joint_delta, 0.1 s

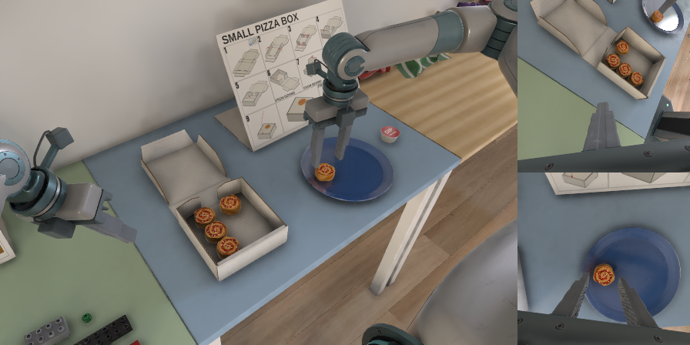R joints 100 39 -98 115 96 -85 83, 537 -169 808, 0 -1 -100, -14 -99 1, 55. L joints 81 68 -70 112 111 -82 1, 527 306 863, 2 -47 -88, -68 -65 33, 0. Torso joints 522. Base. Camera 71 332 1421, 59 -39 -71, -54 -84 1

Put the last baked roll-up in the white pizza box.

R479504492506474517503504 L500500500500500500500501 B500500500
